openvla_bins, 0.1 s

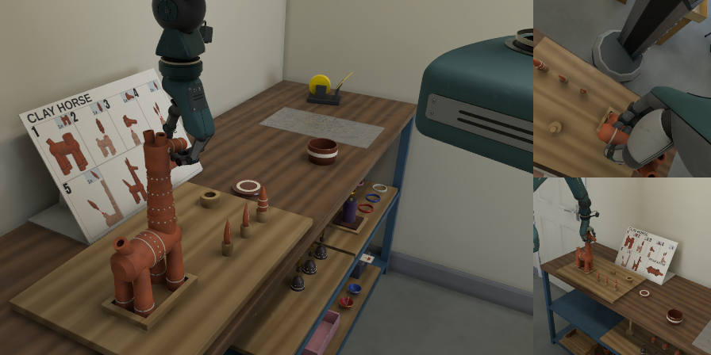R -154 -54 877, -51 51 69, 59 79 -15, 22, tips 16 26 124, 21 62 125, 4 63 125. Base. Camera 648, 4 -89 -46

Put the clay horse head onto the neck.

128 128 128 128 128 128 69 128 126 128 128 130 128 128 130 128 128 128 128
